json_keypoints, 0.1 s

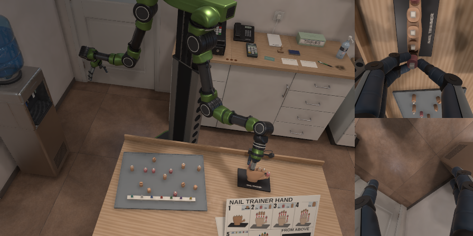R 248 -611 864, 0 0 -100, 100 0 0, 126, tips 0 -75 146, 12 74 147, -12 74 147. L 146 720 997, -5 -3 -100, 84 54 -5, 9, tips 0 13 145, 12 -14 146, -12 -12 146. Base. Camera 1063 1015 2182, -52 -48 -71, -72 69 6
{"right": {"points": [248.4, -610.6, 984.1, 175.1, -610.5, 864.2, 321.2, -610.5, 863.9], "thumb": [0.0, -74.8, 145.6], "index": [11.5, 73.6, 146.7], "middle": [-11.5, 73.6, 146.7]}, "left": {"points": [150.9, 723.7, 1116.7, 157.7, 727.7, 996.1, 133.3, 712.3, 997.7], "thumb": [0.0, 13.2, 144.7], "index": [11.5, -13.5, 145.8], "middle": [-11.5, -12.1, 146.2]}, "base": [0.0, 0.0, 0.000]}

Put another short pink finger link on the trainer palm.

{"right": {"points": [248.2, -610.6, 984.1, 175.0, -610.5, 864.2, 321.1, -610.5, 864.0]}, "left": {"points": [150.3, 724.0, 1108.3, 153.4, 725.8, 987.9, 136.6, 715.1, 989.0], "thumb": [0.0, 3.2, 140.7], "index": [11.5, -3.6, 141.9], "middle": [-11.5, -3.3, 143.0]}, "base": [0.0, -0.1, 0.000]}
